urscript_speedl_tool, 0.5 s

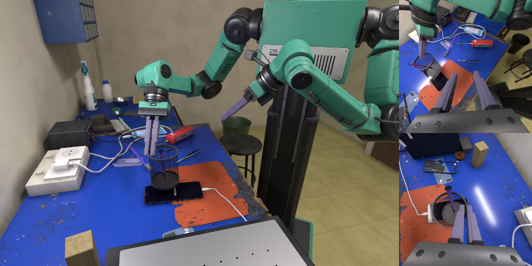R -132 325 560, -6 80 -60, -99 0 11, 5. L 88 244 642, -57 73 37, 55 0 84, 40. Camera 451, 0 43 90, 100 -1 0

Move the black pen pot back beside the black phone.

speedl(in_tool([0.083, 0.160, 0.076, -0.36, 0.02, 0.47]), a=5) # right
rq_move(255) # right
speedl(in_tool([0.000, 0.000, 0.000, 0.00, 0.00, 0.00]), a=5) # left
rq_move(127) # left
